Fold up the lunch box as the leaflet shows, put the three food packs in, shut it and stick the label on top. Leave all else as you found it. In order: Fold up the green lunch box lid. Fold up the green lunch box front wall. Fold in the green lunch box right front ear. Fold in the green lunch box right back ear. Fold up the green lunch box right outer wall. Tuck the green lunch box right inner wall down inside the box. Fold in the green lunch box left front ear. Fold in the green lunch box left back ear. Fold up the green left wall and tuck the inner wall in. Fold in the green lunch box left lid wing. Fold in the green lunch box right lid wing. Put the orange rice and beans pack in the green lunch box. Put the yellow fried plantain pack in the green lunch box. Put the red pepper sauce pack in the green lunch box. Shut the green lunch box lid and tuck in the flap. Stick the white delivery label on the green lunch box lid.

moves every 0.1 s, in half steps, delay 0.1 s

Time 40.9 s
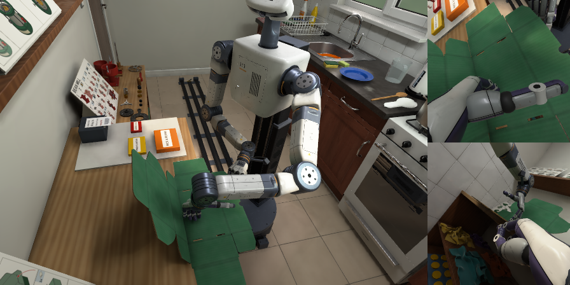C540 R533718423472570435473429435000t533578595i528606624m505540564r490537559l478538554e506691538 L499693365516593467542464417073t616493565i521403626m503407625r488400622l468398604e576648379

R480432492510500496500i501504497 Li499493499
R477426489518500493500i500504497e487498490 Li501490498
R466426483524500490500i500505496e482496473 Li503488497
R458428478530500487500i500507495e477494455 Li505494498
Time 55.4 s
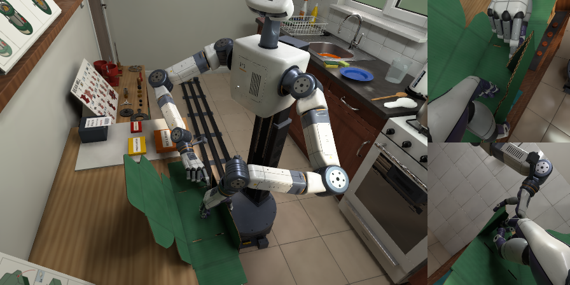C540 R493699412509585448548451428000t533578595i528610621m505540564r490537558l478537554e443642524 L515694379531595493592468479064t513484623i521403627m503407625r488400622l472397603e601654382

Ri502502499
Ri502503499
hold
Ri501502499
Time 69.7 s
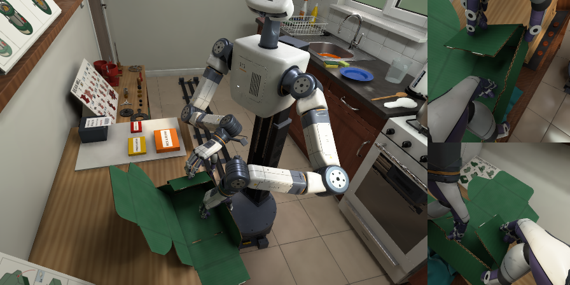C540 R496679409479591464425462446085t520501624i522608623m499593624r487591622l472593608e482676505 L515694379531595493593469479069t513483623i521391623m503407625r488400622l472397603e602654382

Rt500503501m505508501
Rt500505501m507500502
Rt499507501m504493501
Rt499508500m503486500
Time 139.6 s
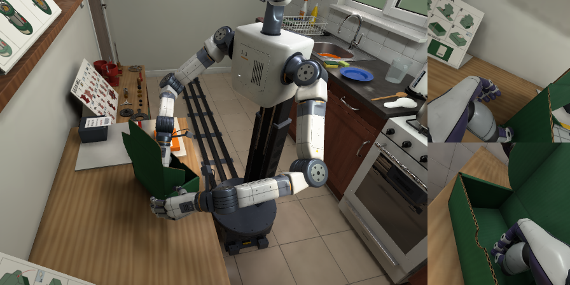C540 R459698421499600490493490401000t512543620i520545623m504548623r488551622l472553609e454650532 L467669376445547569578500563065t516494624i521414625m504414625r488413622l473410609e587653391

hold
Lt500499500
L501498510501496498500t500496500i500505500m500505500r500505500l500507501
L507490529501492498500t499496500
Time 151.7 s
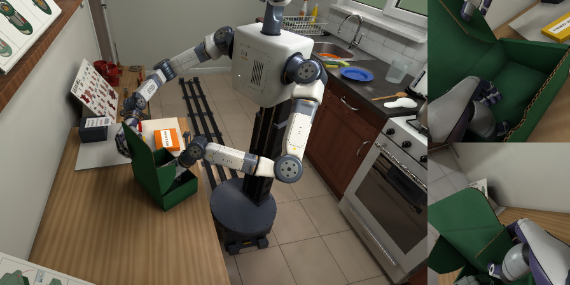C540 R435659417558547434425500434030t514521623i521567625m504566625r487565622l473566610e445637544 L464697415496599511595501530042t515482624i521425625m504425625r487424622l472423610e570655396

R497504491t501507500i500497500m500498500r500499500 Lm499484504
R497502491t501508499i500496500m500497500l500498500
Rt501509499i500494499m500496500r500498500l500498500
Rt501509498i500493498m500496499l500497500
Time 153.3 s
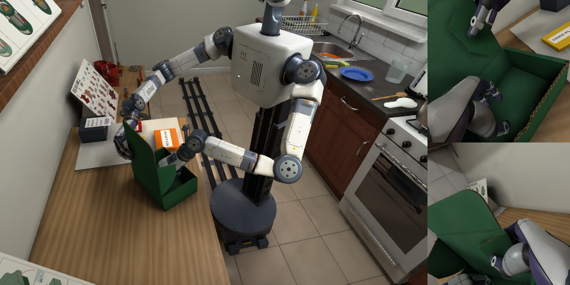C540 R434659415558547434425500434009t516534622i521558624m504558624r487562621l472559610e445637544 L464686415498599512596499529050t515482624i521425625m504409629r487424622l472423610e568652393

R493500517t499466501i500532501m500529501r500522501l499528500 L561420538501504503500m500511497
R489502521t500453497i500542499m500536501r500532501l500532496 L585450524496508509500
R487502527t501459494i500532498m501528501r500526501l500526493 L598472500492514519500e616488466
R484500532t500480496i500516498m501520499r500521499l501516493 L607490482490520527500
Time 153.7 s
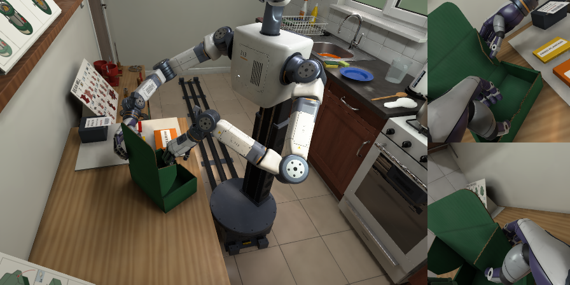C540 R433659419558547434425500434071t515501624i521589626m503586626r487585622l471588610e445637547 L475670421495599511597502526042t515482624i521425625m504424625r487424622l472423610e573649389

R478498538t500499500r500511499 L609496473490522529500
R469500547t499507503m500505499l500505497 L605502471490524529500
R463502557502500501500 L605502468489524528500
R477504571509500508500e496470557 L602502469489522528500
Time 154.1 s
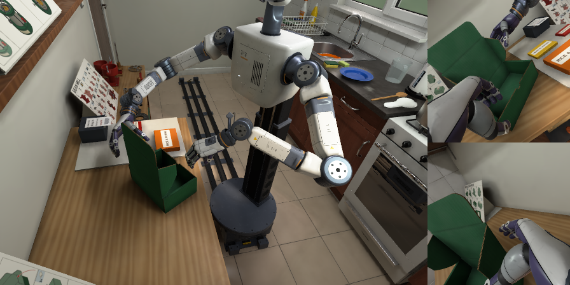C540 R429659426558547434425500434096t515484622i521606624m504606625r487606622l472603603e446636553 L496668416476597505597523510042t515482624i521425625m504424625r487424622l472423610e606642384

R501506582520500518500e492446574 L599502469489520528500
R518504586528500523500e494438578 L567502482492516519500
R523506585530500524500e502444573 L530500494
R524514576529502521500
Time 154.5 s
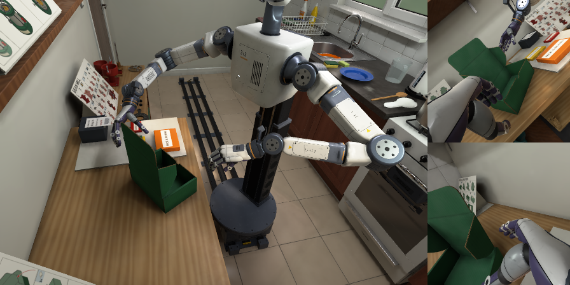C540 R427660442552560440425500434096t515487623i521606624m504606625r487607622l472602604e445628566 L514668411460592502591540495042t515482624i521425625m504424625r487424622l472423610e634621384

R525522567530506520500
R533526555532510516500
R535526545531512515500
R537530539531516515500
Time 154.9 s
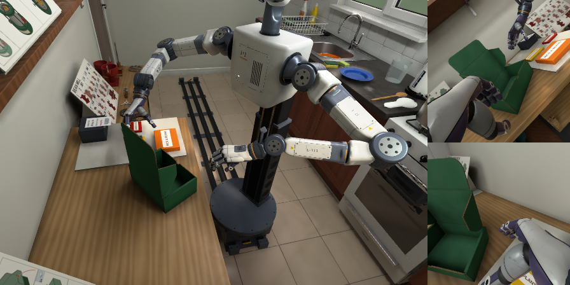C540 R432665457540578453422503438096t515487623i521606624m504606625r487607622l472602604e447620577 L514668410460591502591541494042t515482624i521425625m504424625r487424622l472423610e634620384

R535534535532518514500
R534534532530518513500
R535536530530518513500
R537536531530518513500
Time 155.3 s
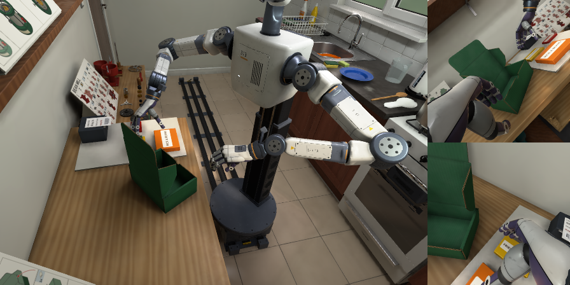C540 R439672465527590467414507449096t515487623i521606624m504606625r487607622l473602604e448622578 L514668410460591502591541494042t515482624i521425625m504424625r487424622l472423610e634620384

R537536531530518513500
R537534531532516514500
R537536531532516514500
R536536529530518513500e496534455
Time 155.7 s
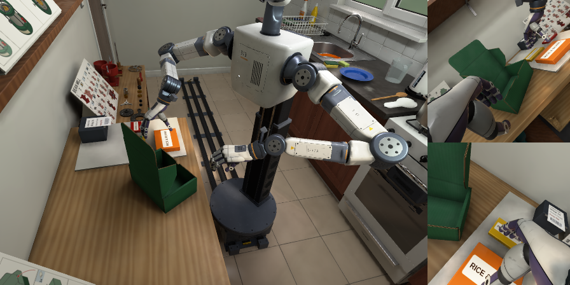C540 R445679473514598483408507463096t515487623i521606624m504606625r487607622l473602604e448627573 L514668410460591502591541494042t515482624i521425625m504424625r487424622l472423610e634620384

R535536527528518511500
R524524518521510509500
hold
R502502501504500501500
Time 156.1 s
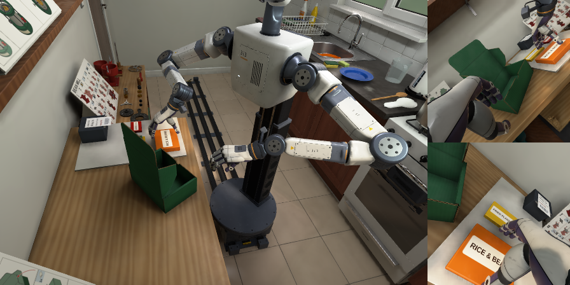C540 R451685479505600500403505474096t515487623i521605624m504606625r487607622l473602604e448634565 L514668410460591502591541494042t515482624i521425625m504424625r487424622l472423610e634620384

hold
hold
hold
hold
R502500501 L502500501
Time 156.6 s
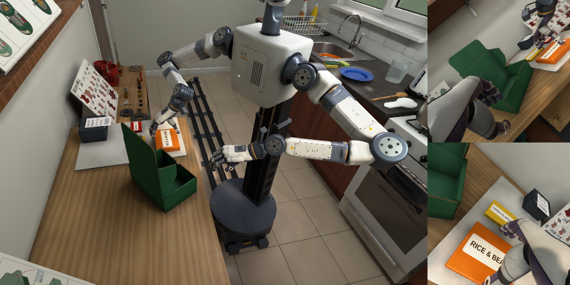C540 R452685479505600502403505475096t515487623i521605624m504606625r487607622l473602604e448634564 L514668410460591502591541494042t515482624i521425625m504424625r487424622l472423610e634620384

hold
L502500501
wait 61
Ri500501500
Rt501497499i500505498m500502499r500501500
Rt500489495i500513493m500509495r500506497l499505497
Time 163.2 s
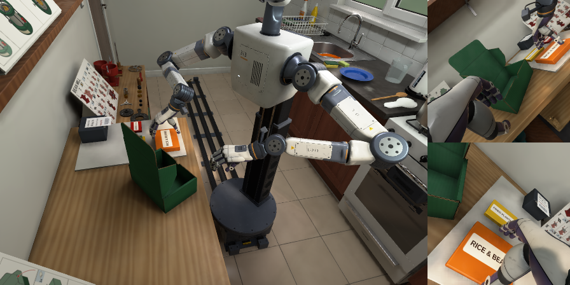C540 R452685479505600502403505474096t515487623i521606624m504606625r487607622l473602604e448634564 L515668411460591502591541494042t515482624i521425625m504424625r487424622l472423610e634620384

Rt500482490i500517490m500514492r500514492l499508495
Rt502480485i500516488m500521485r501516489l498516487
Rt499486488i500513489m500515488r500517487l498517485
Rt499493492m500510491
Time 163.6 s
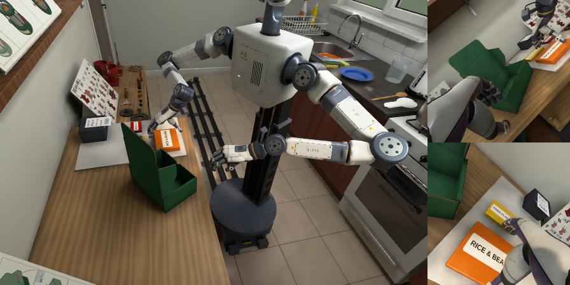C540 R452685479505600502403505474096t515471614i521622615m504620617r487619615l472610599e448634564 L515668411460591502591541494042t515482624i521425625m504424625r487424622l472423610e634620384

Rt499498497r500507493
Rm500502499r500503497
R500504500t500504504i500492506m500493506r500492507l501492507
R502522501499500502500t500512510i500487510m500489510r500489510l501488510
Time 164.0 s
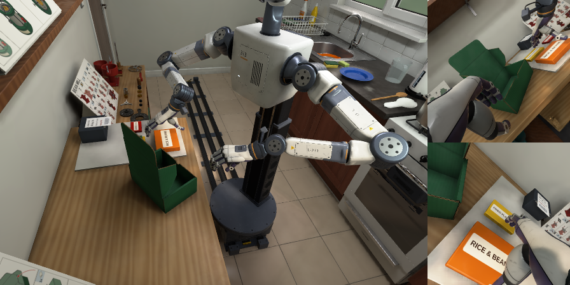C540 R452685479505600502403505474096t515464606i521630607m504630608r487630605l471620589e448634564 L515668411460591502591541494042t515482624i521425625m504424625r487424622l472423610e634620384

R501544503498502506500i500488510m500488510r500488510l501488510
R501556503497502508500t500510507i500489508m500488508r500487509l500490507
R501550503497502508500t500506504i500488508m500487508r500486508l500494504
R502530501t500505502i500487507m500487506r500486505
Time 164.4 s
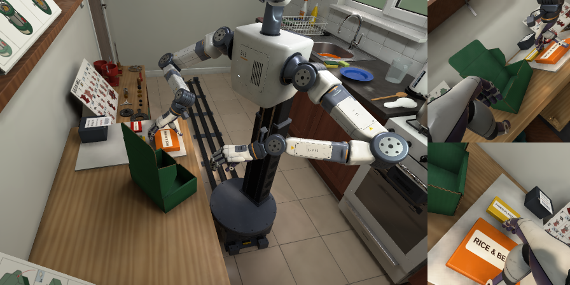C540 R452693479502600501403502475096t515475616i521617618m504617619r487617616l472605602e450637565 L515668411460591502591541494042t515482624i521425625m504424625r487424622l472423610e634620384

Rt500504502i500486505m500488504r500487502l500496502
R502504501t500498500i500494503m500501500r500496500l500499500
Rt500499499i500495502m500502499
Rt500501500l500505497
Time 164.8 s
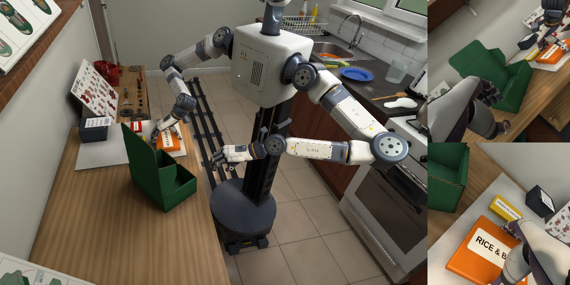C540 R451696479499600500403499476096t515478618i521607624m504604625r487603621l472600604e451639565 L515668411460591502591541494042t515482624i521425625m504424625r487424622l472423610e634620384

Rt500509503i500490503m500493501r500498501l500506497
Rt500512505i500487504r500497501
Rt500512504l500501499
Rm500496501l500498501
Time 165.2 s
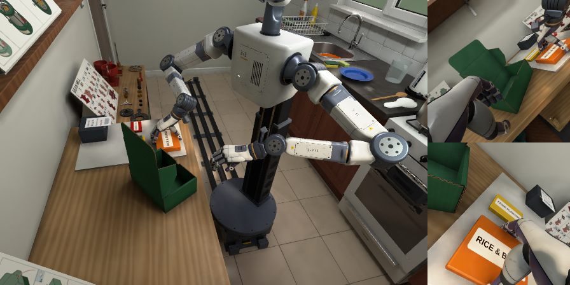C540 R452696479499600500403499476096t515480619i521608623m504603625r487603621l472607601e451639565 L515668411460591502591541494042t515482624i521425625m504424625r487424622l472423610e634620384

Rt500510503i499487504m500495501
Rt500510503i499486504m500494501r500496501l500501499
hold
Rt500513503i500484504m500494501
hold
Rt500514503i500484504m500492501r500495501
R498484499t500515503i499484504r500494501
R498454499e488482497
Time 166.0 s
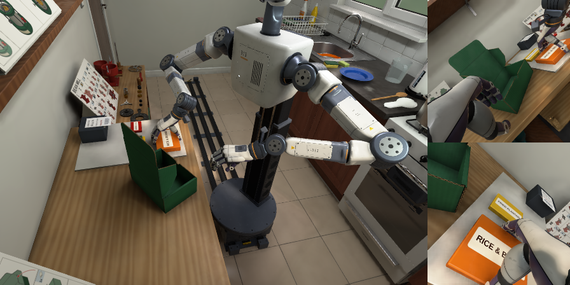C540 R452696479500600500403500475096t515483620i521607623m504604625r487604621l472607600e451639565 L515668411459591502591541494042t515482624i521425625m504424625r487424622l472423610e634620384

R496426495500498500500e482472495
R493414493500496500500t497515503i500484504m500491501e478466493
R481422478500486500500
R465436458500474500500t496514503r501494501
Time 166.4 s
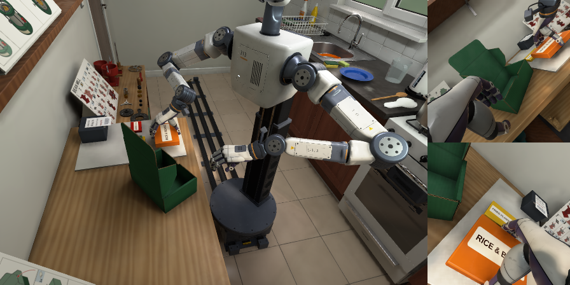C540 R451682478500600500404500474096t517484620i521607623m504604625r487604621l472607600e447633564 L515668411460591502591541494042t515482624i521425625m504424625r487424622l472423610e634620384

R455450442500464500500
R457460434500462500500
R480470425499464502500t496514503m501491501r501493502
R513478418497470505500
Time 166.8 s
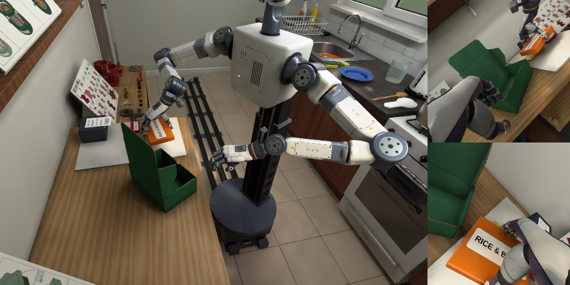C540 R443673468501600501411501454096t516483620i521606624m504604625r487604621l472607600e444629561 L515668411460591502591540494042t515482624i521425625m504424625r487424622l472423610e634620384

R545488413495476504500e494516422
R564494413495484504500e499524411
R574498417494488506500t496514503i499486504r501494501e507528406
R577500419496488507500e515532404
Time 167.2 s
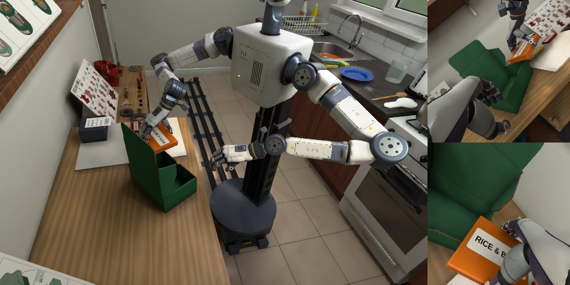C540 R450671451498600498421498439096t515483620i522606624m504604626r488604622l472607600e442631546 L515668411460591502591540494042t515482624i521425625m504424625r487424622l472423610e634620384

R577500419496488507500e520526403
R574500420495490504500e524520406
R549504415497492501500e522510412
R509508406502492497500e519500419
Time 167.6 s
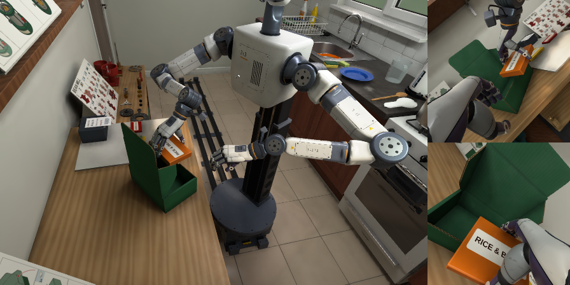C540 R465671434494600495426492433096t514483620i522607624m504604626r488604622l472607600e446637526 L515668411460591502591540494042t515482624i521425625m504424625r487424622l472423610e634620384

R468514407507496493500e513488432
R438516416508498491500t498513503e508482443
R440512442505500492500e505484463
R467502474
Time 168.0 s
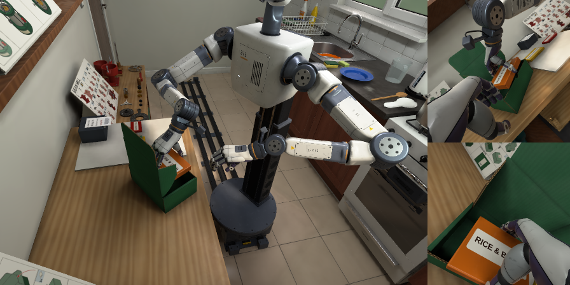C540 R462674416498600499429498430096t514483620i522607624m504604626r488604622l472607600e449635511 L515668410460591502591540494042t515482624i521425625m504424625r487424622l472423610e634620384

hold
hold
hold
hold
